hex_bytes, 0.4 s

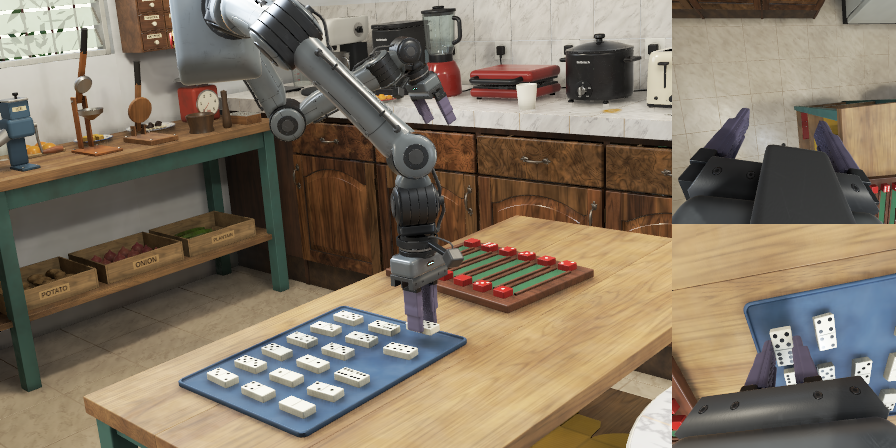R 100 570 1398, 0 100 -1, -69 -1 -72, 26. L 248 377 2355, 39 91 14, 49 -7 -87, 94. Base. Camera 1434, -2 27 96, 100 8 0

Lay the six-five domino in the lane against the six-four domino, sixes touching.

6965CB6DA8337F35BCFF6800800800800800800000800800800
